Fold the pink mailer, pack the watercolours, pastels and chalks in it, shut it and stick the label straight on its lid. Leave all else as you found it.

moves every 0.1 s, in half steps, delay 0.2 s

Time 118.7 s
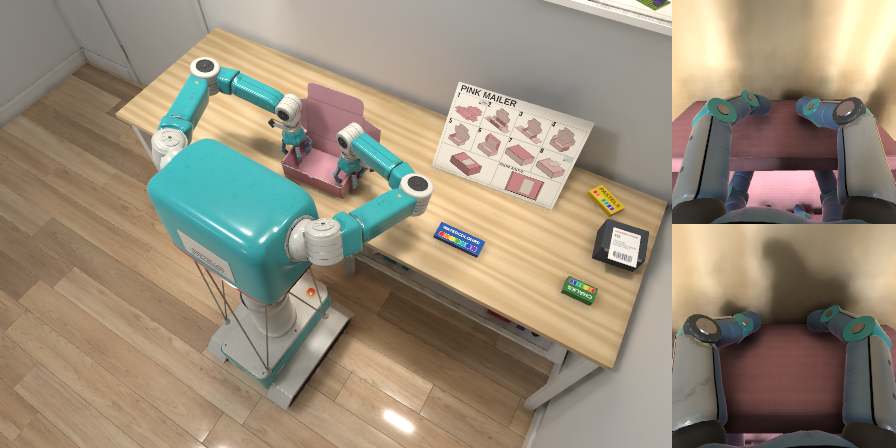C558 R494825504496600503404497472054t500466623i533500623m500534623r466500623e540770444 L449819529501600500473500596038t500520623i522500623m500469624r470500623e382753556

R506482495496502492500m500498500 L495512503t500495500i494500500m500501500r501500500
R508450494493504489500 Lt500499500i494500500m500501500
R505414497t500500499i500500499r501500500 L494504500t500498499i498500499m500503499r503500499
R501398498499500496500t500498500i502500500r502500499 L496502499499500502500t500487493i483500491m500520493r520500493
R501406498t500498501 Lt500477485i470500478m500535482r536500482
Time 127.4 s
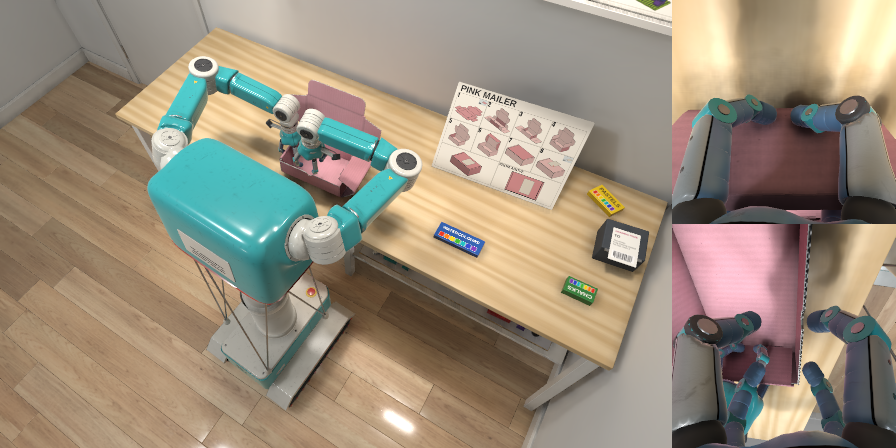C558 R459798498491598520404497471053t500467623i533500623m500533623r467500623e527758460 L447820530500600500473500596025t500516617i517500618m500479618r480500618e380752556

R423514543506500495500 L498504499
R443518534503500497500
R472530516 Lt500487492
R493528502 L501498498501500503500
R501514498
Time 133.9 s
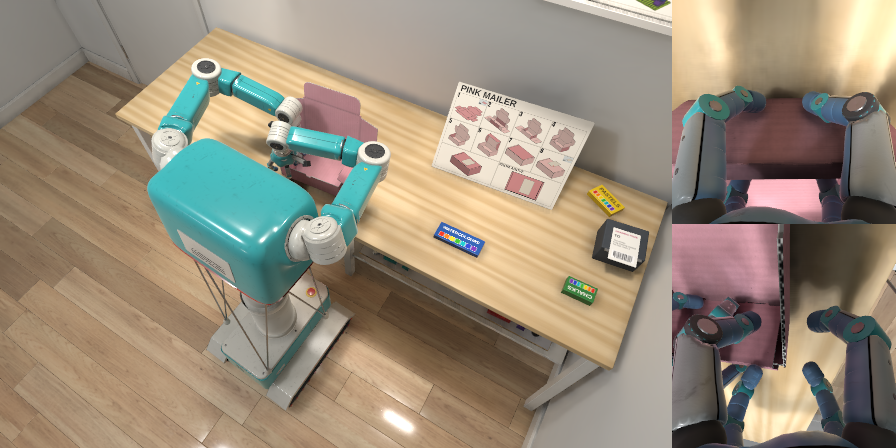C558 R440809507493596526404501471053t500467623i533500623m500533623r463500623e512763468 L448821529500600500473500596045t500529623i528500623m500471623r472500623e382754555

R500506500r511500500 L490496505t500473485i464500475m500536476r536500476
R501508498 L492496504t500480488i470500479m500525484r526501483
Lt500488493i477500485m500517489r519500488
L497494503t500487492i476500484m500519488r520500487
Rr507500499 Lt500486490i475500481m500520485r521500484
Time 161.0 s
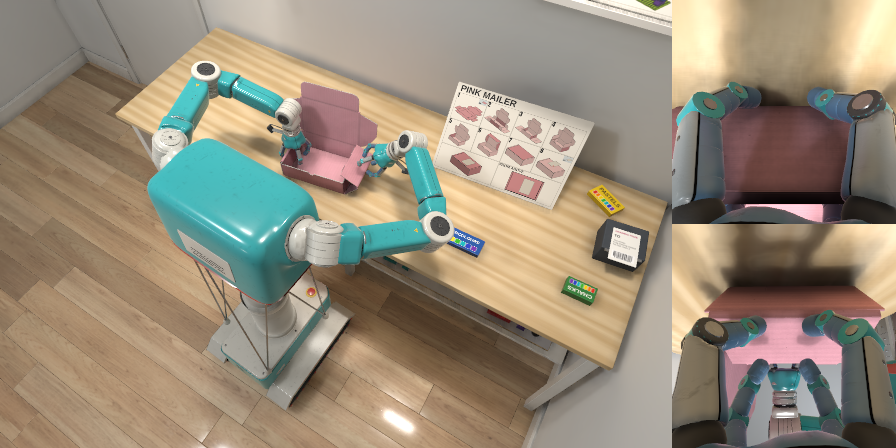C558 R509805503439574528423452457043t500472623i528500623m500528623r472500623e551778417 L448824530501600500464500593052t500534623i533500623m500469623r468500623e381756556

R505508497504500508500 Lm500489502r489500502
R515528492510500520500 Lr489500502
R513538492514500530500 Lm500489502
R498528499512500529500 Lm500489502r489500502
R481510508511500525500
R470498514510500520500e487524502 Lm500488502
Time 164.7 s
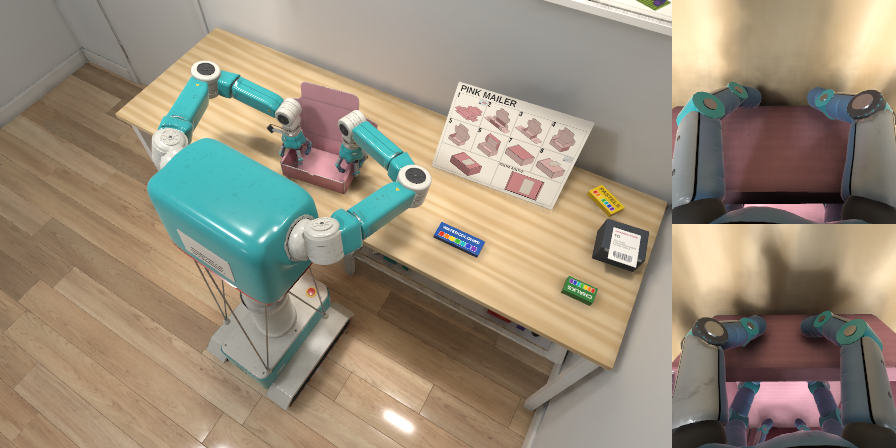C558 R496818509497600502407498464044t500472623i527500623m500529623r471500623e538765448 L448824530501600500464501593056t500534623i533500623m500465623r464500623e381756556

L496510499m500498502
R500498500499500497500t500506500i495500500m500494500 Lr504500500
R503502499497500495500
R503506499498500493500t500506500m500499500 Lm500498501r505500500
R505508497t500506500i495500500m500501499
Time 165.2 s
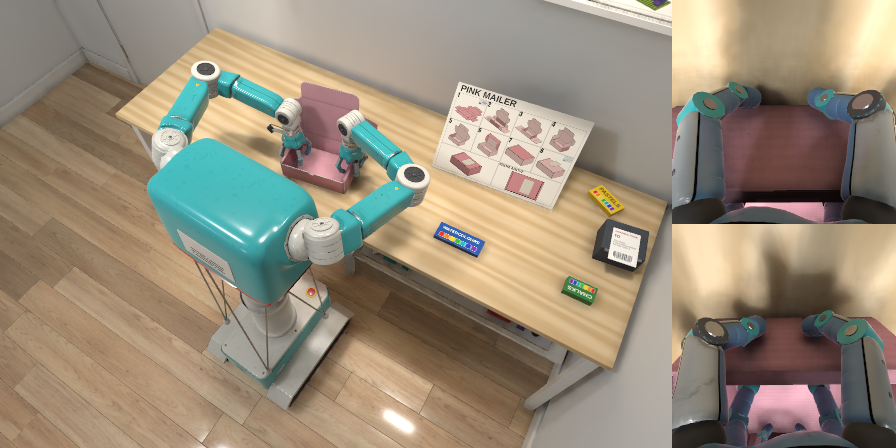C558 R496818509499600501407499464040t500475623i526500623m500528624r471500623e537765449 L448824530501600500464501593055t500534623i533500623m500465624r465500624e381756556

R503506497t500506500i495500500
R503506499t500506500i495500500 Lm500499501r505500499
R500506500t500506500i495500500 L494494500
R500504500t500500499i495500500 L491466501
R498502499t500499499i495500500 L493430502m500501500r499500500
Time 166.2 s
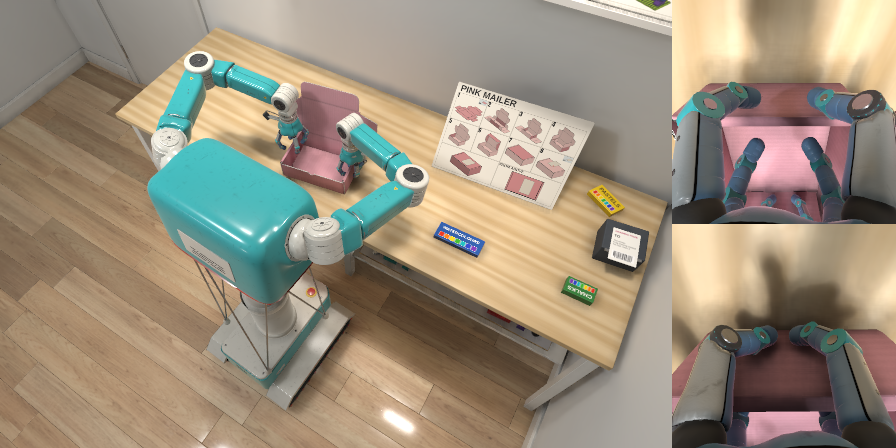C558 R497822509502600500407502464026t500486622i513500623m500526622r474500623e537767449 L447807531500600500464500593055t500534623i533500623m500466624r468500623e379745556

L549468417504500489500
Rt500519485m500471479r530500478 L551484405506500489500
R500498500500500500500 L546498401506502489500
L544508401504502487500
L550516409504500487500
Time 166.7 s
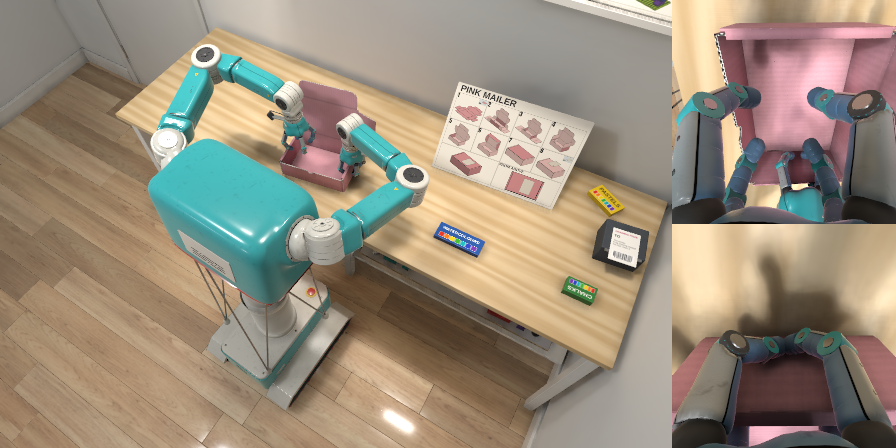C558 R497822509501600500407501464011t500494619i507500619m500518619r482500620e537767449 L457796513507600503464499593054t500534623i533500623m500466623r467500623e395739550

L563516421504500487500
L579516435504500487500
L594516450504502487500
L575522467504502489500
L536532486
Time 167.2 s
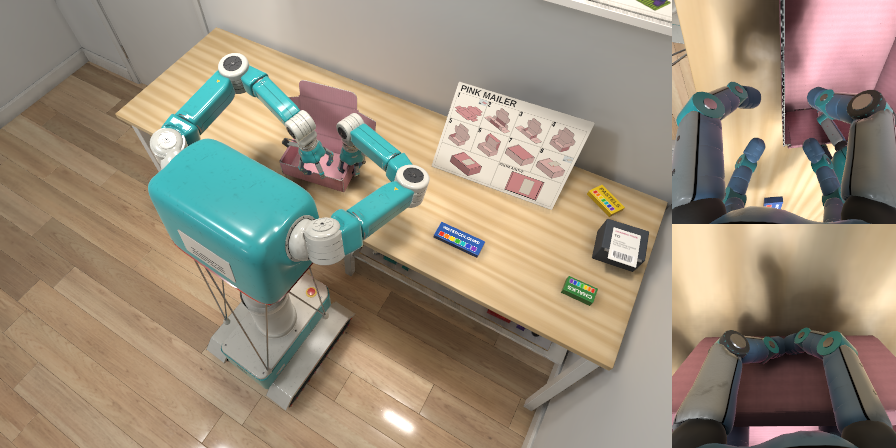C558 R497822509501600500407501464010t500494619i508500619m500518619r482500620e537767449 L472800493518598507465499594054t500534623i533500623m500466623r467500623e412741541

L505530497
L497516501
hold
hold
hold
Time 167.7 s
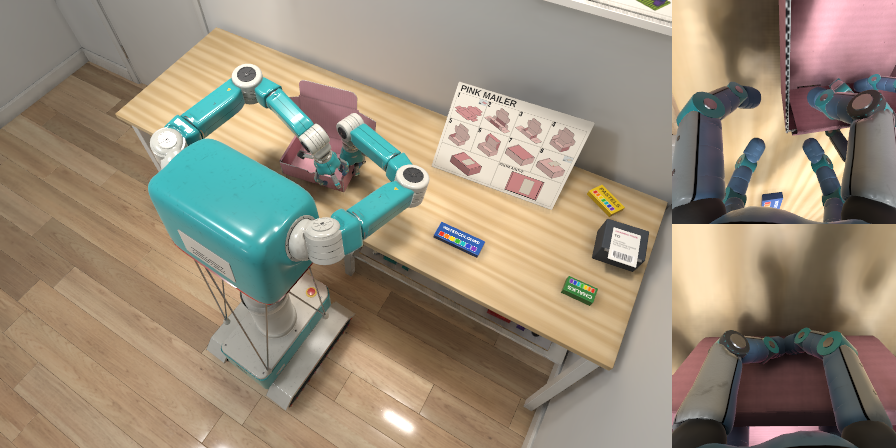C558 R497822509501600500407501464011t500494619i508500619m500518619r482500620e537767449 L482807489522597509465500594054t500534623i533500623m500466623r467500623e420746536

hold
hold
R499498497
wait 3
Rt500515490i477500481m500476485r525500485 L494502500
Rt500511493i481500486m500480489r520500489 L491508501
R499498497t500509494i484500488m500484491r517500491 L493512502
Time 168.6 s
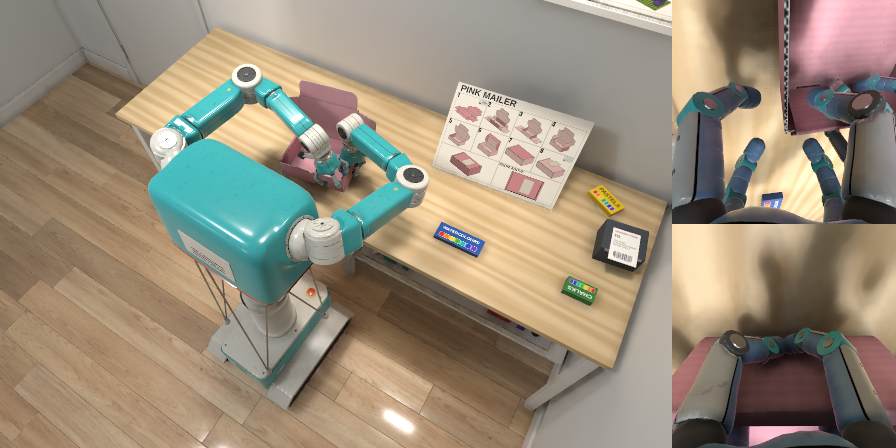C558 R497822509501600500407501464011t500494619i508500619m500518619r482500620e537767448 L482807489522597509465500594054t500534623i533500623m500466623r467500623e419746536

R499500497t500508495i486500490m500487493r514500493 L496512501
Rt500507496i488500492m500489494r512500494 L496514501
R500498500t500506496i490500493m500490495r510500495 L496514501
Rt500505497i491500494m500491496r509500496 L494518500r501500501
R498500499m500492496 L496520501r502500502
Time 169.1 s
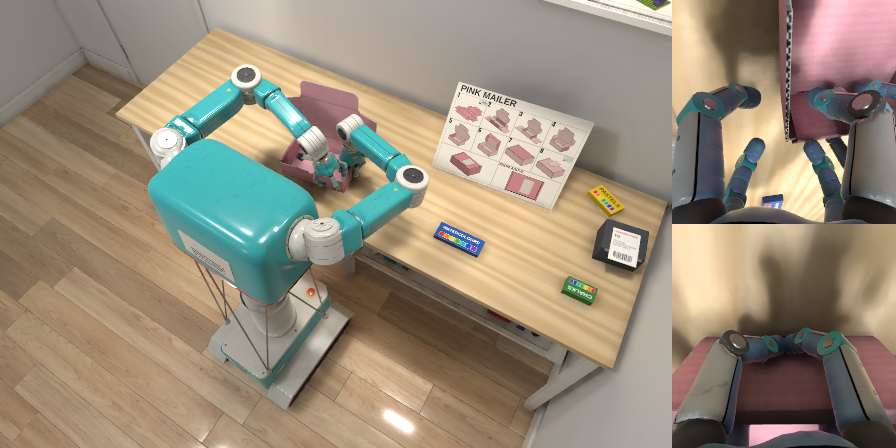C558 R497822509501600500407501464012t500493619i508500619m500518620r482500620e537767448 L481809490524597509466500594054t500534623i533500623m500466623r465500622e419747537

R498502499i492500495m500492497r508500496 L496522501e503506497
R498504499m500493497 L496522501r504500503
R498504499t500504498i493500496 L496522501
R498506499 L496524501
Rr508500497 Lr505500503
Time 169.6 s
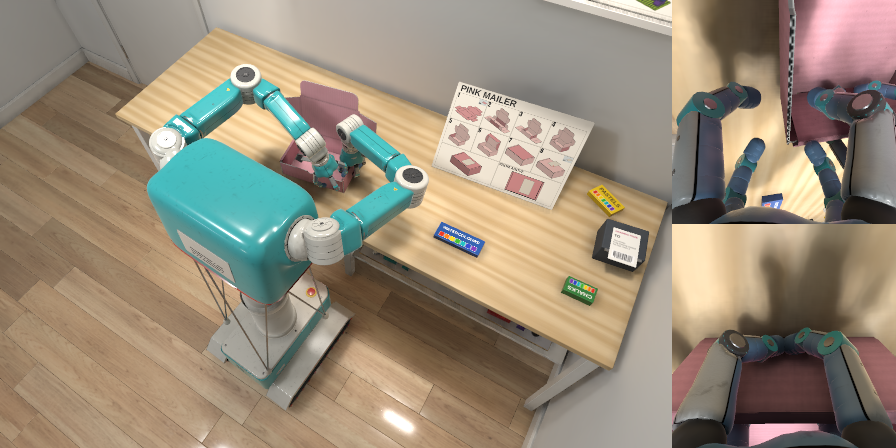C558 R497823509502600500406502465012t500493619i508500619m500518620r481500620e537767448 L481810490526596510465500594054t500534623i533500623m500466623r464500621e418746537

Rr507500497 Lr505500504
Ri494500497 Lr506500504
hold
hold
Lr506500503
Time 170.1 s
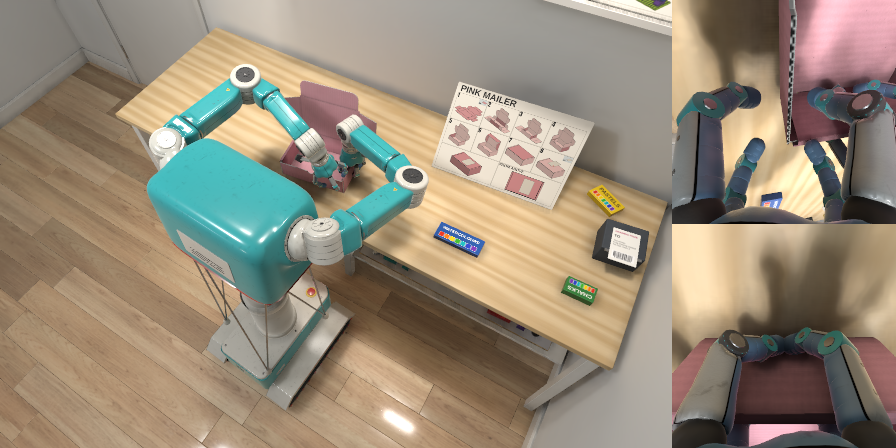C558 R497823509502600500406502465012t500493619i508500619m500518620r481500620e537767448 L481810490527596510465500594054t500534623i533500623m500466623r465500623e418747537

Rt500503498i496500498m500495498r506500498
R498502499t500501499i498500499m500498499r502500499 Lr507500503
R497500501t500499500i501500500m500501500r499500500
Rt500498500i502500500m500502500r498500500
Rt500497500i503500500m500503500r497500500
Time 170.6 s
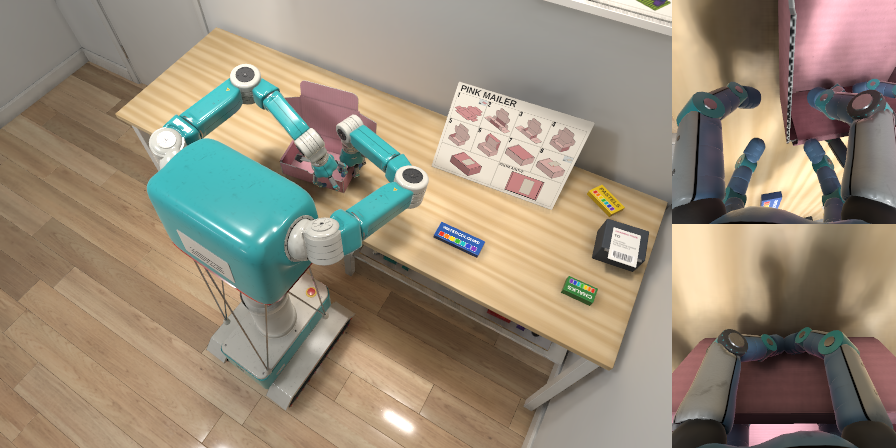C558 R497823509502600500406502465013t500492619i508500619m500519620r481500620e537767448 L481809490527596510465500594054t500534623i533500623m500466623r465500623e418746537

R498498499t500496500i504500500m500504500r496500500
R498498499r497500500 L496524501
Rm500500501r501500500 L497516501r507500501
Ri501500500m500497500r503500500 L500504500
Rm500494500r505500500 L500492500
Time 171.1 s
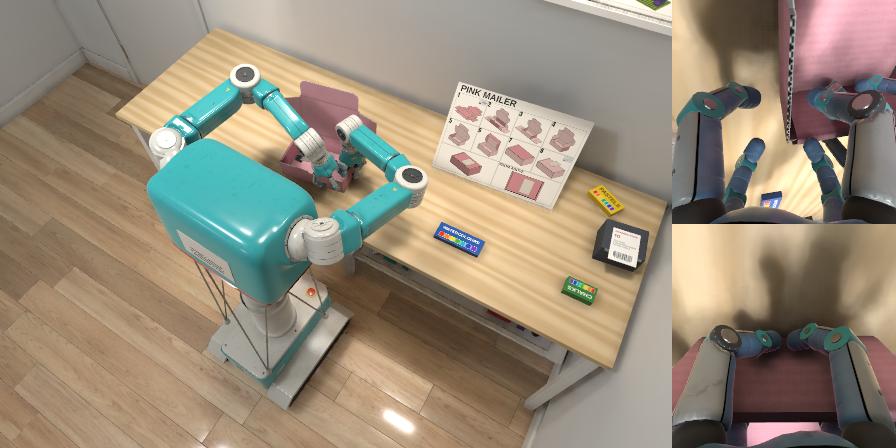C558 R497823509501600500407501464022t500487620i513500619m500523620r477500620e537767448 L481809490527596510465500594054t500534623i533500623m500466623r465500624e418746537

Rt500495501i504500501m500497500r503500500 L501484498r506500500
Rt500494502i506500502m500500501r500500501 L501484498r505500499
Lr498500498
Lr495500499
Rt500497501i503500501m500502501r499500501 Lr495500499
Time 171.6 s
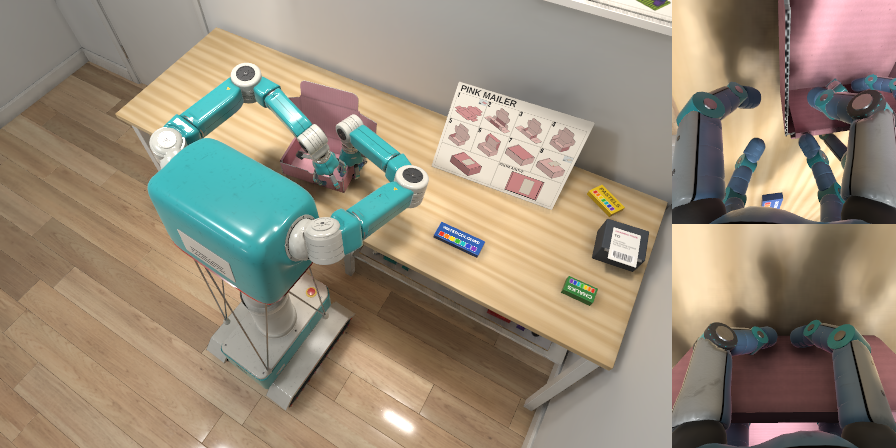C558 R497823509501600500407501464024t500482621i517500621m500519621r480500621e537767449 L481807489523597509465500594054t500534623i533500623m500466623r472500624e419745536

Rt500493501i507500501m500506501r494500501 L498496499t500503500i504500500m500497500r493500500
Rt500485501i515500501m500515501r486500501 L496486501t500509500i509500500m500491500r489500500
Rt500484501i517500501m500516501r484500501 L486472504
Rt500488501i513500501m500513501 L457460511
Rr493500500 L428456523
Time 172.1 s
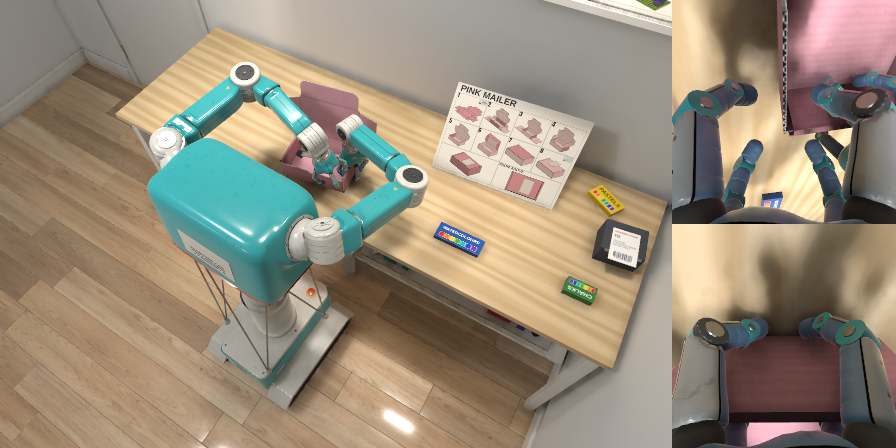C558 R497823509501600500407501464045t500471623i528500622m500529623r471500623e537767449 L481805490522597508465500594064t500539623i538500623m500462624r462500624e419744537

L415468538498500506500
R498492499r498500500 L415484549497500510500
R498468499 L416492553496500511500
R497436501 L415494555496500511500
R497414501500502500500e501478504 L415492555496500511500e408490532
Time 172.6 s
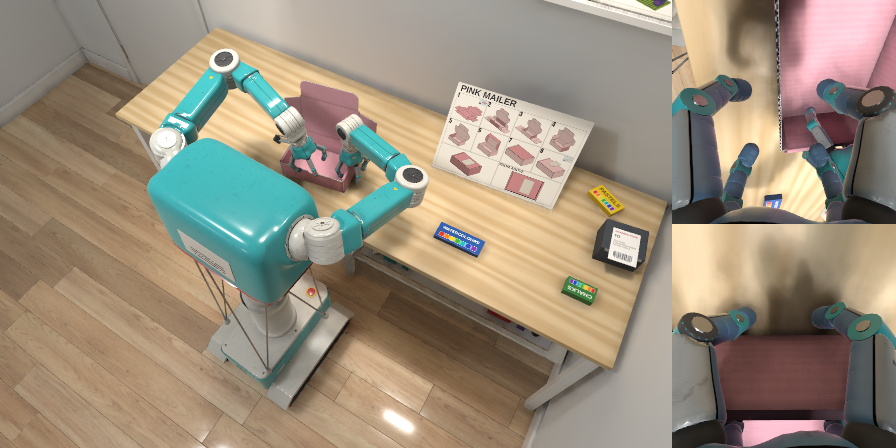C558 R497821509501600500407501464063t500462623i538500623m500538623r462500623e537766449 L459798501518598507466500594072t500542623i542500623m500458623r458500623e399739549

R498408499e502450507 L416492553496498511500e405488527
R498424499 L418492554496498511500e406492518
R504442495 L415492555496500511500e399496514
R535470469 L416492553496500511500e397492507
R569488442500502500500 L418490554497500510500
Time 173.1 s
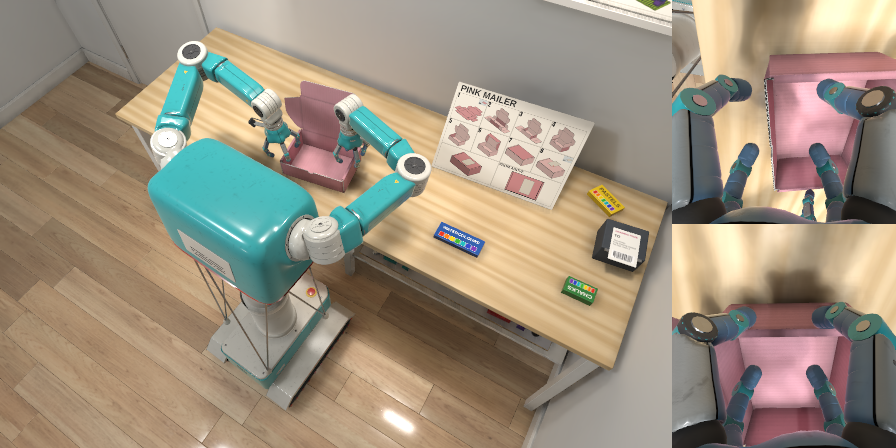C558 R496802509501600500406501465063t500462624i538500623m500538623r462500623e538756450 L438796514509600504465500594072t500542623i542500623m500458623r458500623e378737555

R582496425500504500500 L418490554496500511500
R582498425500506500500 L421492550496498511500
R584498428 L450496530
R584498428500504500500 L482496509
R584496428500504500500
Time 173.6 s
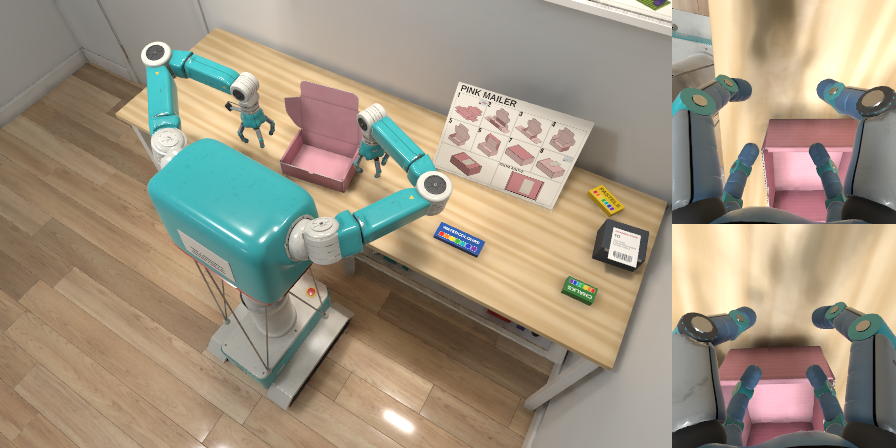C558 R518799491501600500405501468063t500462624i538500623m500538623r462500623e552754427 L416795529500600500464500593072t500542623i542500623m500458623r458500623e348735553

R584494428498504499500
R584494428498504499500e516476402
R584496428500504500500
R582496425500504500500
R582496427500504500500
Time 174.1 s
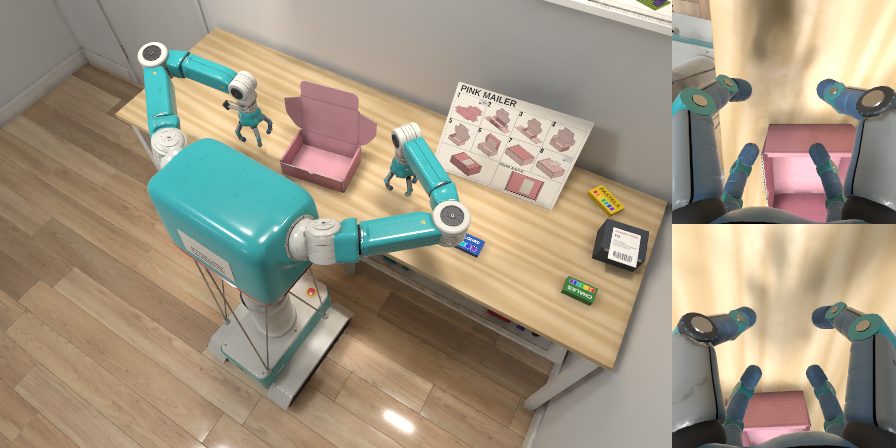C558 R539799474501600500404501472063t500462624i538500623m500538623r462500623e557751407 L416794529500600500464500593072t500542623i542500623m500458623r458500623e348735553

R584494428500506500500
R584494428
R584494428498504499500
R582494427498504499500
R584496428500504500500
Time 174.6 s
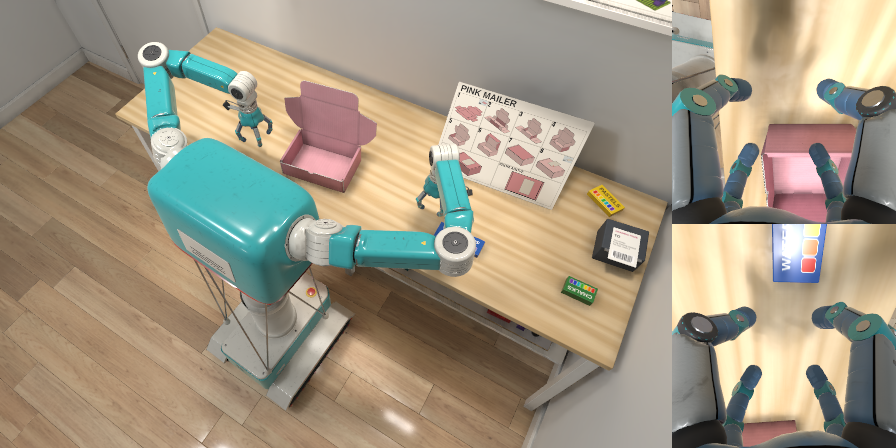C558 R561799455501600500403501475063t500462624i538500623m500538623r462500623e556746384 L416795529500600500464500593072t500542623i542500623m500458623r458500623e348735553

R578496433501504498500
R547496456
hold
R500496500
hold
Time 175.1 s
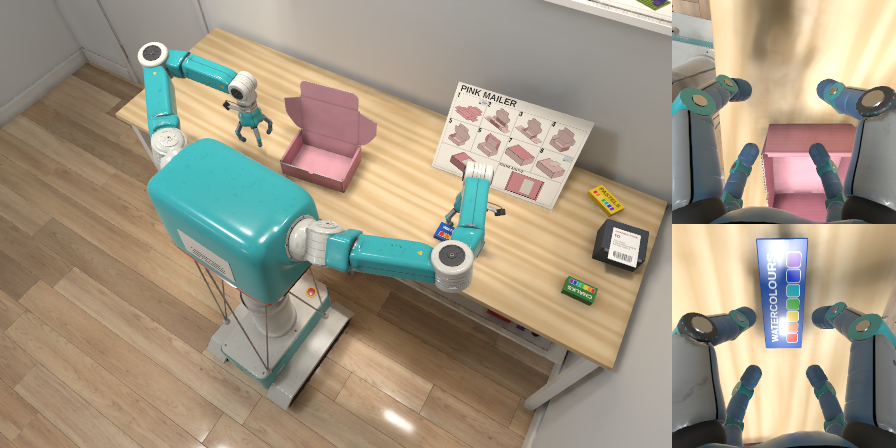C558 R579799440501600500402501478063t500462624i538500623m500538623r462500623e552741372 L416794529500600500464500593072t500542623i542500623m500458623r458500623e348735553

hold
hold
R500534500t500492500i508500500m500508500r492500500
R500570500500498500500t500483500i517500500m500516500r484500500
R501580498t500477500i524500500m500523500r477500500
R501568498500498500500t500482500i521500500m500521500r479500500
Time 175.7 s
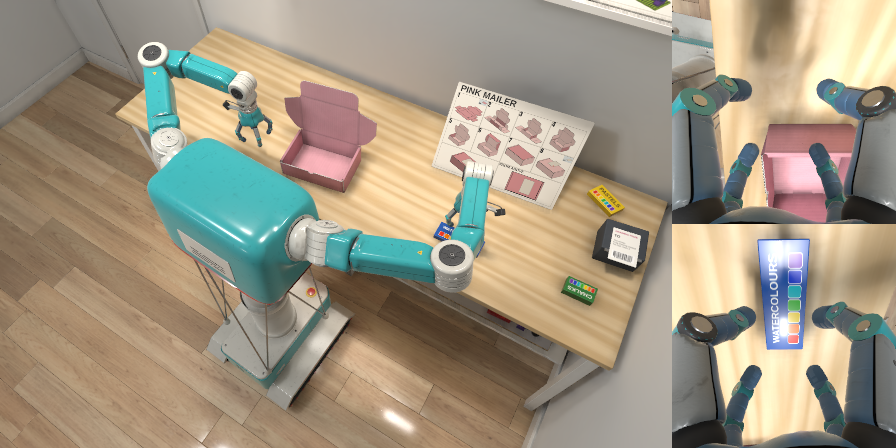C558 R579801440502600500402502478066t500460624i539500623m500540623r460500623e552742372 L416794529500600500464500593072t500542623i542500623m500458623r458500623e348735553

R499554497t500487499m500514499e504516508
R498544499
R500540500
R499538497t500499500
R499522497
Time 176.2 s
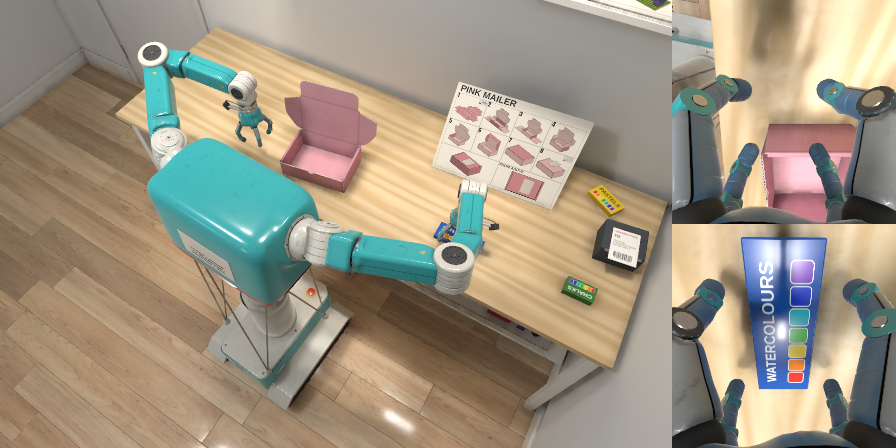C558 R579819440501600499403501477118t500434623i565500624m500565623r435500623e554748374 L416794529500600500464500593072t500542623i542500623m500458623r458500623e348735553

Rt500501500
hold
hold
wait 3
R500494500
hold
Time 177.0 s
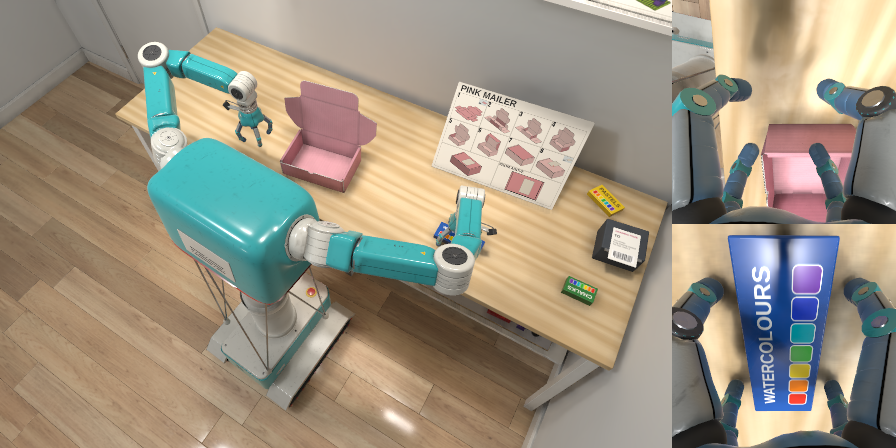C558 R579825440501600499403501477118t500434623i565500624m500566623r434500623e554751375 L416795529500600500464500593072t500542623i542500623m500458623r458500623e348735553

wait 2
Rt500508500i493500500m500491500r508500500
Rt500512500i489500500m500488500r512500500
Rt500511500i490500500m500488500r511500500
Rt500507500i490500500m500488500r511500500
Rt500504500i489500500m500488500r511500500
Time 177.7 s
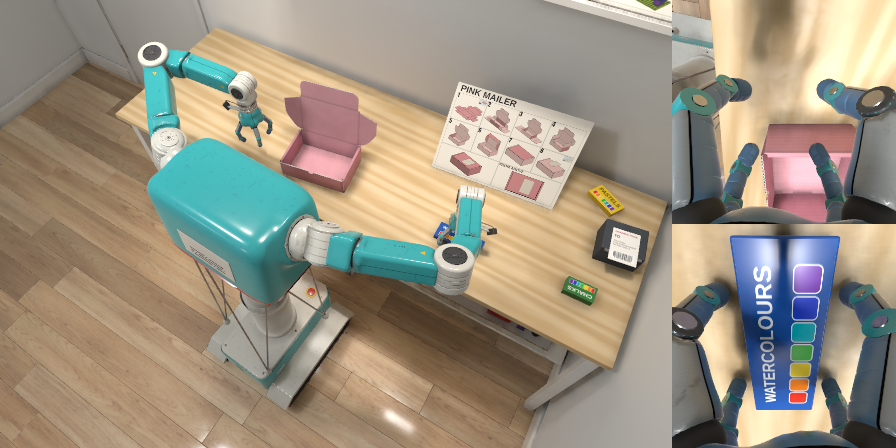C558 R579825440501600499403501477104t500441623i560500624m500559623r441500623e554751375 L416795529500600500464500593072t500542623i542500623m500458623r458500623e348735553

Rt500504500i489500500m500488500r511500500
Rt500505500i489500500m500501500r502500500
Rt500508500i501500500m500502500r499500500
Rt500502500i493500499m500490499r509500499
Rt500507500i483500497m500478497r521500497
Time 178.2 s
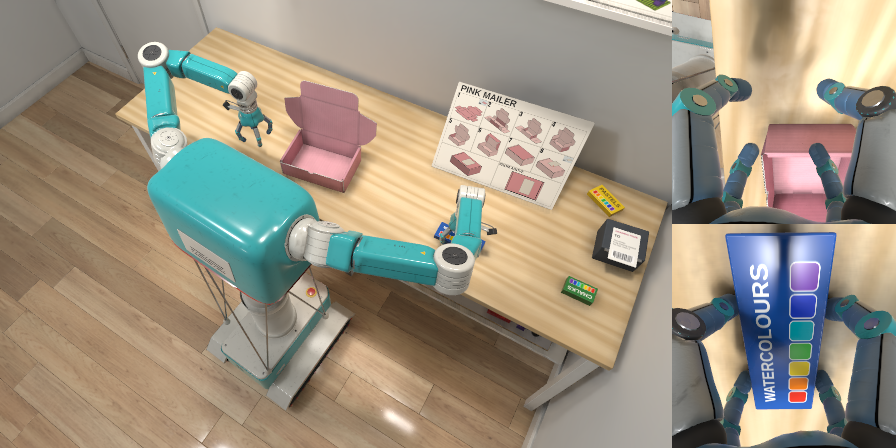C558 R579825440501600499403501477085t500450623i546500624m500548623r451500623e554751375 L416795529500600500464500593072t500542623i542500623m500458623r458500623e348735553

Rt500513499i473500494m500471494r528500495
Rt500515499i476500495m500474495r526500495
R498488499i478500496
R498476499
R500454500
R500432500m499475495
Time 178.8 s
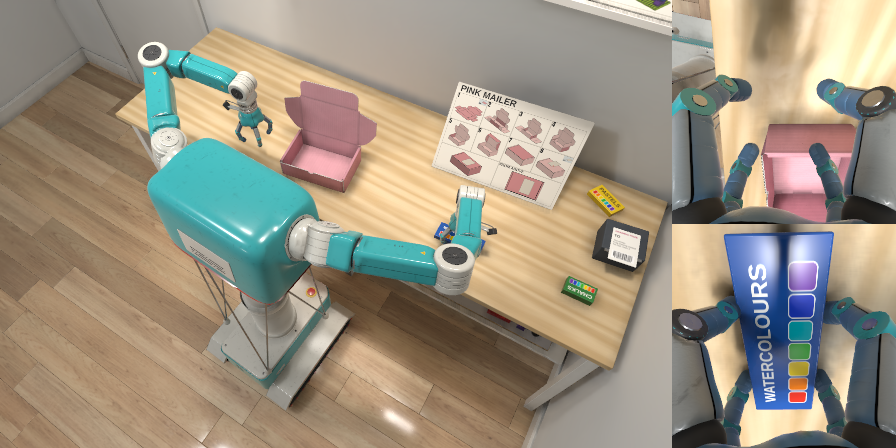C558 R579824440501600499403501477080t500451623i543500623m500545623r453500623e554750375 L416795529500600500464500593072t500542623i542500623m500458623r458500623e348735553

R498434499
R499464497
hold
hold
hold
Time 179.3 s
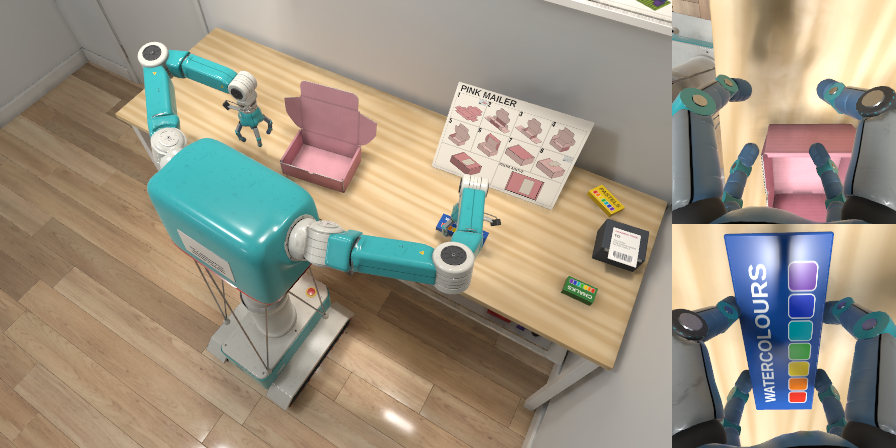C558 R579812440501600499403501477080t500451623i543500623m500545623r453500623e553746373 L416794529500600500464500593072t500542623i542500623m500458623r458500623e348735553

R463488524m499475495
R426482548500498500500m498475495
R408478557500496500500m498475495
R409478555m498475495
R411478556500498500500m498475495e511508545 Le500502500
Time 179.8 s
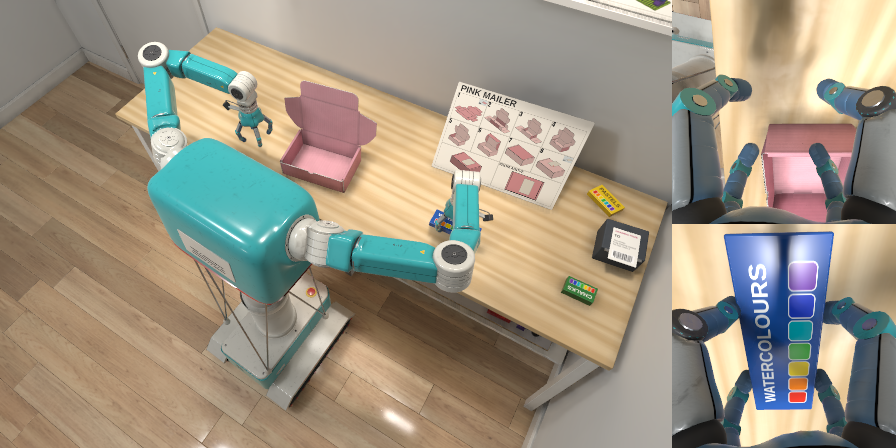C558 R572811445501600499403501476080t500451623i543500623m500545623r453500623e554746375 L416795529500600500464500593072t500542623i542500623m500458623r458500623e348735553

R411478556500496500500m498475495e512506554
R411478556m498475495
R411478556502498501500m498475495
R411478556502498501500m498475495
R411478556499496502500m498475495
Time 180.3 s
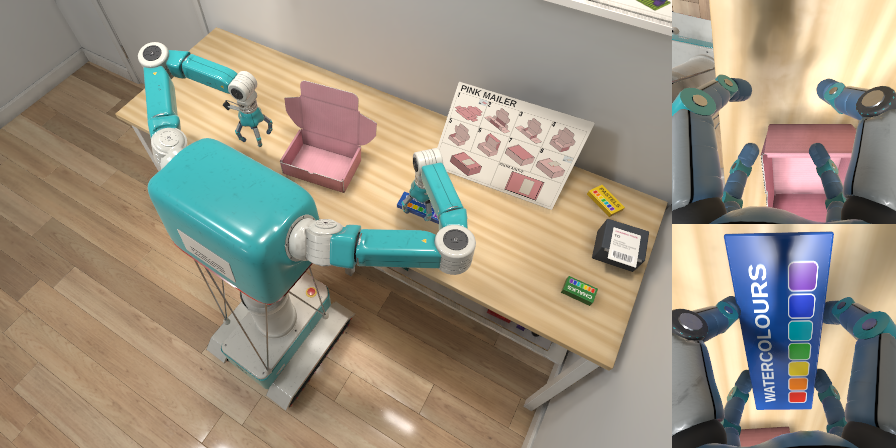C558 R548806460502600499404502474080t500451623i543500623m500545623r453500623e557749388 L416795529500600500464500593072t500542623i542500623m500458623r458500623e348735553

R412480558m497475495
R414484561500496500500m497475495
R414488561m497475495
R415490563502498501500m497475495
R416492566502498501500m497475495
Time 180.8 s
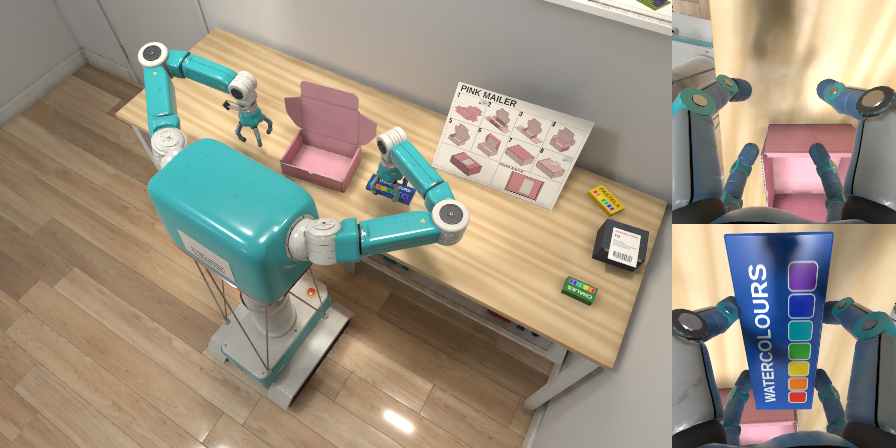C558 R524802476501600499404501471080t500451623i543500623m500545623r453500623e556754412 L416795529500600500464500593072t500542623i542500623m500458623r458500623e348735553

R416492566500496500500m497475495
R416492566m497475495
R417494564m497475495e447494588
R417494564502498501500m496475495
R416492566502496501500m496475495
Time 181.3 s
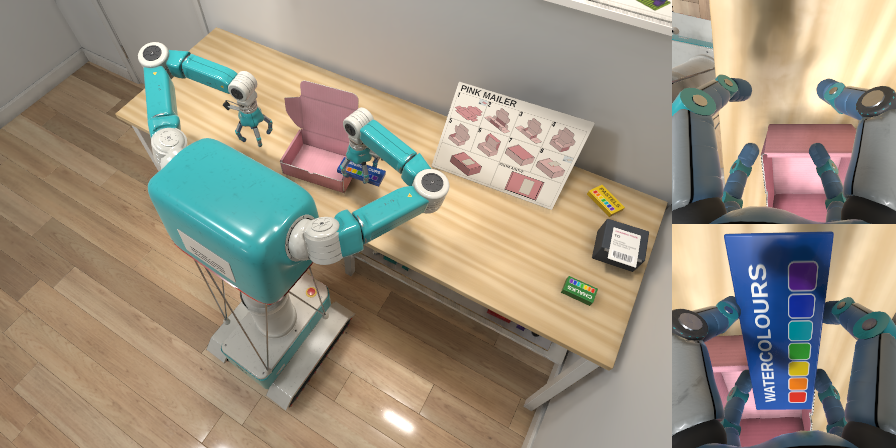C558 R501800494501600499405501468080t500451623i543500623m500545623r453500623e546756438 L416795529500600500464500593072t500542623i542500623m500458623r458500623e348735553

R416494566m496475495r525500496
R417498564500496500500m496475495
R423516557m496475495
R436542549502498501500m496475495
R462570528m496475495
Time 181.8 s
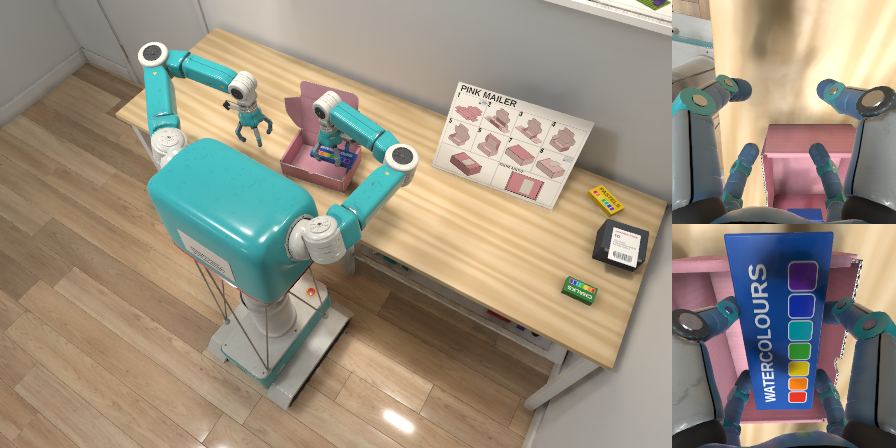C558 R476801513501600499406501465080t500451623i543500623m500545623r453500623e524755462 L416795529500600500464500593072t500542623i542500623m500458623r458500623e348735553

R487588508i479500496m496475495
R498572499m496475495
R501546498m496475495
R499532497m496475495
R499526497m496475495
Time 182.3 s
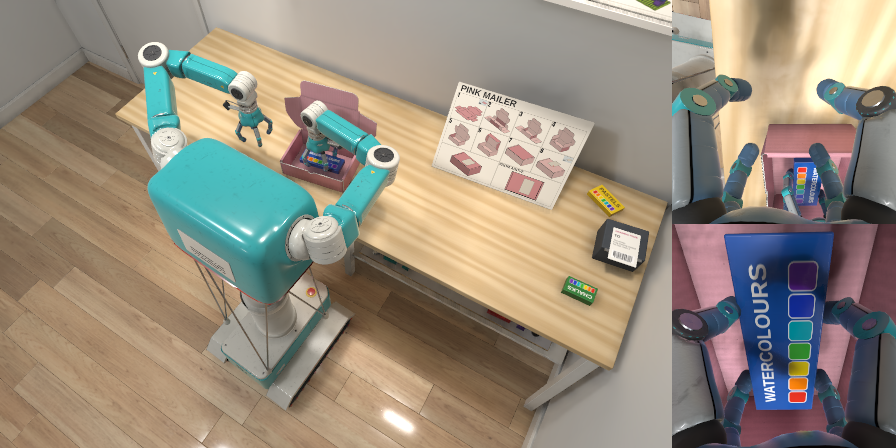C558 R470818518501600499406501465080t500451623i543500623m500545623r453500623e518765465 L417795529500600500464500593072t500542623i542500623m500458623r458500623e348735553

R499514497m495475494
Rm495475494
R501500498m495475495
Ri480500496m495476495
Rt500510499i485500498m497481497r519500498
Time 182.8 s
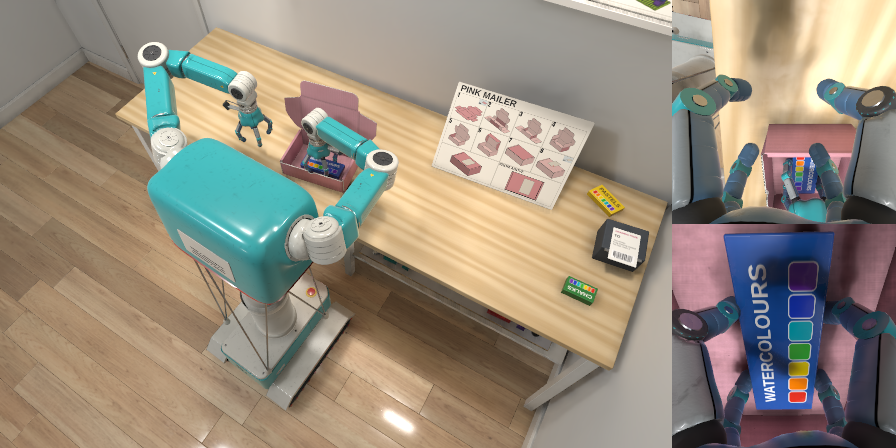C558 R469824518501600500406501465080t500451623i543500623m500545623r453500623e518768464 L416795529500600500464500593072t500542623i542500623m500458623r458500623e348735553

Rt500503500i495500500m499494500r507500500
Rt500499500i501500500m500501500r499500500
Rt500498500i502500500m500502500r498500500
Rt500497500i503500500m500502500r497500500
Rt500496500i503500500m500503500r497500500
Rt500494500i510500500m500508500r494500500
Ri508500500m500509500
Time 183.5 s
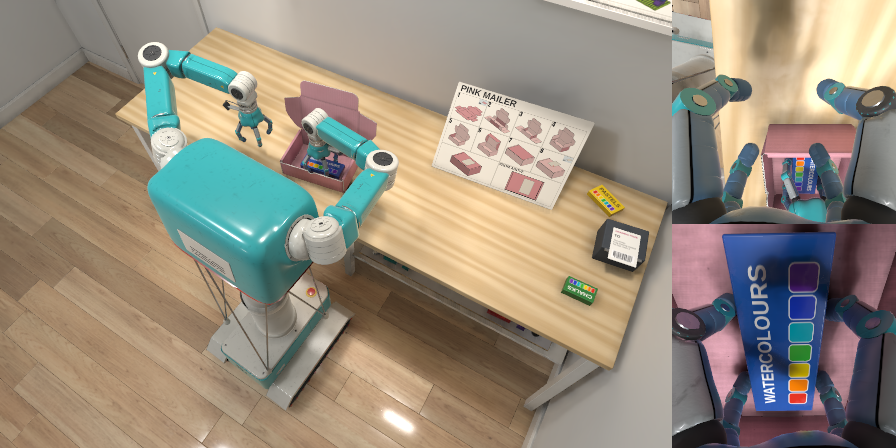C558 R470824518501600500406501465087t500448623i547500623m500548623r450500623e518768464 L416795529500600500464500593072t500542623i542500623m500458623r458500623e348735553

Rt500500499m500505500r497500500
Rt500502500i501500500m500501500
Rm500499500
hold
R498492499
R498472499
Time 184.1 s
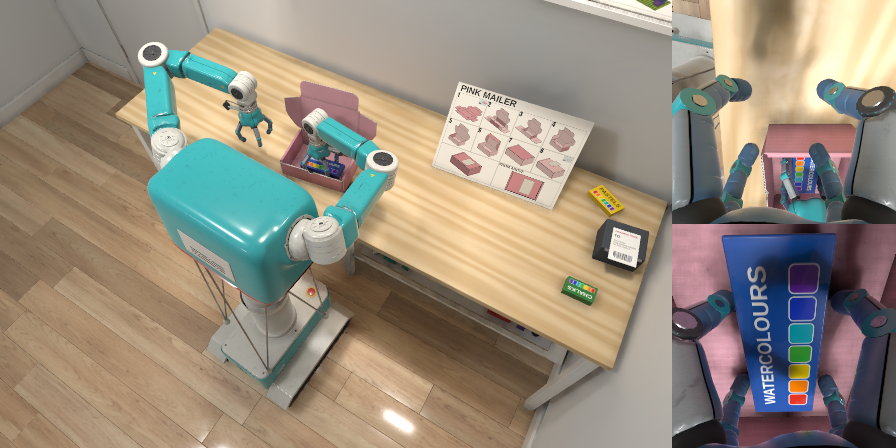C558 R470825518501600500406501465097t500445623i555500623m500555623r445500623e518768464 L416795529500600500464500593072t500542623i542500623m500458623r458500623e348735553

R498446499
R500422500e504452508
R501406496
R506404481
R516414463
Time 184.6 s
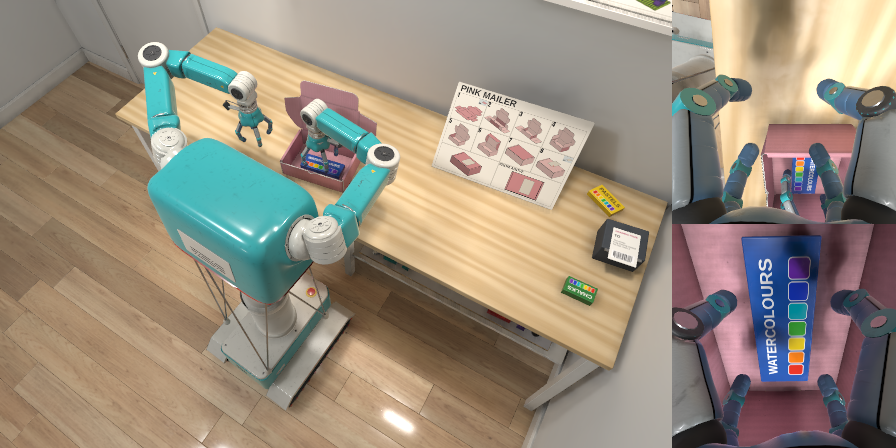C558 R470812518501600500406501465097t500445623i555500623m500555623r445500623e518762465 L416795529500600500464500593072t500542623i542500623m500458623r458500623e348735553

R534442446
R552468430
R560482425
R560484423
R558484422
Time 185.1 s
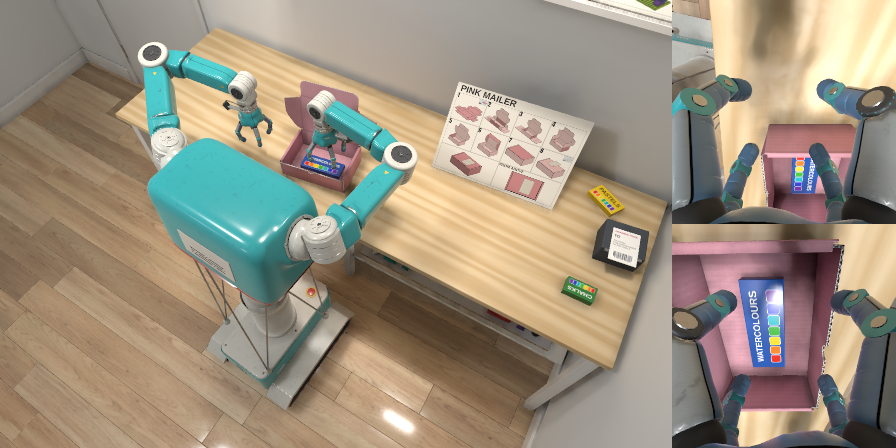C558 R479797505501600500406501465097t500445623i555500623m500555623r445500623e529754458 L416795529500600500464500593072t500542623i542500623m500458623r458500623e348735553

R555484427
R535488455
hold
hold
hold
